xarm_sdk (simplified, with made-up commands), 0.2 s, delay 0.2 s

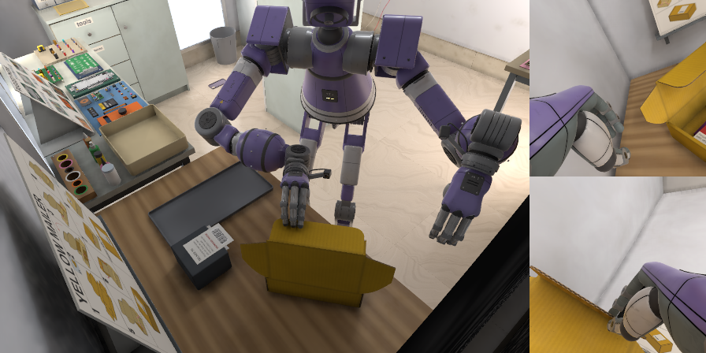R 623 43 221, 90 18 -40, 40 8 91, 2, tips 14 37 124, 20 53 126, 5 54 124, -13 52 122. L 575 329 239, 17 -15 -97, -97 17 -19, 24, tips 15 -29 123, 20 -68 125, 4 -68 125, -13 -67 121. Base. Camera 1105 178 883, -65 -27 -71, -31 95 -8
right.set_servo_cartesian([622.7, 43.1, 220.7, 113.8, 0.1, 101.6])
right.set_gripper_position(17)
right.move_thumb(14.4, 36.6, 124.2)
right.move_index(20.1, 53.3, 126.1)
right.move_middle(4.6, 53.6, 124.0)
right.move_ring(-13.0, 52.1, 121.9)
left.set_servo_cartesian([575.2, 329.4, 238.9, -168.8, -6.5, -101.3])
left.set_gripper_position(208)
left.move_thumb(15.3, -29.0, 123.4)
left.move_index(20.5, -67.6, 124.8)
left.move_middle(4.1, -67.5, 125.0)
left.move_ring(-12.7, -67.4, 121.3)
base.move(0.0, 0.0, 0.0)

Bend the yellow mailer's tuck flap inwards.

right.set_servo_cartesian([588.6, 31.6, 249.4, 127.7, -0.3, 101.3])
right.set_gripper_position(110)
right.move_thumb(14.5, 31.2, 124.2)
right.move_index(19.4, 62.0, 126.4)
right.move_middle(4.6, 61.3, 125.1)
right.move_ring(-13.0, 60.7, 122.1)
left.set_servo_cartesian([586.1, 318.8, 220.5, -170.6, -18.9, -98.2])
left.set_gripper_position(221)
left.move_thumb(15.4, -27.0, 124.8)
left.move_index(20.7, -67.2, 125.5)
left.move_middle(4.1, -66.6, 125.7)
left.move_ring(-12.7, -67.0, 121.3)
base.move(0.0, 0.1, 0.0)
